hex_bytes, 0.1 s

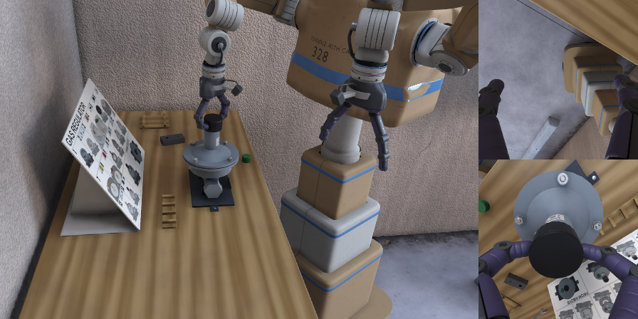R -48 511 1075, 0 100 0, -55 0 -83, 46, tips 0 -34 132, 0 29 131. L 249 393 756, 0 100 0, -63 0 78, 126, tips 0 75 146, 0 -74 147. Base. Camera 714, 3 49 87, 100 -5 0

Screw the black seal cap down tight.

8018037FB7FF7FE5579608007E582680081F810800800800800800800000800800800800800800800800800
